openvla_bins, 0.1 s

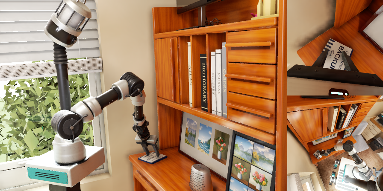R 59 370 1849, 30 73 62, 89 2 -45, 59. Camera 707, -6 -98 -17

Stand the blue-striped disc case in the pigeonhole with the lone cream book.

117 129 125 128 122 127 117
